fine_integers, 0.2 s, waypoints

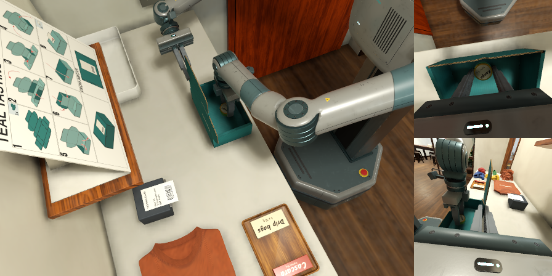R 662 -219 992, -2 94 -34, 100 3 0, 6. L 555 -133 835, 0 0 -100, -1 100 0, 54. Base. Camera 805 488 1887, -11 -45 -89, -93 36 -7
66228,-21923,99171,-14332,-14748,-10160,578,55533,-13264,83524,87,-31371,-50,5412,0,0,0

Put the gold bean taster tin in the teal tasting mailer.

66219,-22062,98845,-14408,-14781,-10093,0,55602,-13257,82432,-50,-31360,-67,5158,0,-2,2
